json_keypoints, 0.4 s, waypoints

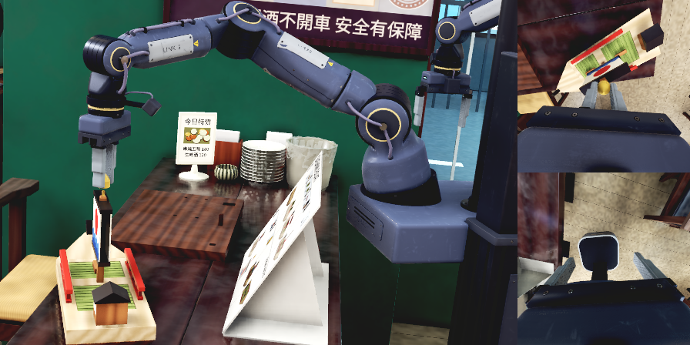R 367 -84 1059, 0 0 -100, 0 -100 0, 110. L 4 760 1007, 0 0 -100, -84 55 0, 23. Base. Camera -1474 885 1433, 93 -26 -26, -25 -97 8
{"right": {"points": [367.5, -84.3, 1179.2, 367.2, -19.4, 1059.1, 367.3, -149.4, 1059.3]}, "left": {"points": [3.7, 760.2, 1126.8, -14.2, 772.1, 1006.8, 21.6, 748.7, 1006.7]}, "base": [0.0, 0.0, 0.000]}

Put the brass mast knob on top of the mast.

{"right": {"points": [367.5, -84.4, 1179.2, 367.3, -19.5, 1059.2, 367.3, -149.5, 1059.2]}, "left": {"points": [4.2, 761.2, 1116.1, -4.2, 766.8, 996.1, 12.6, 755.9, 996.1]}}
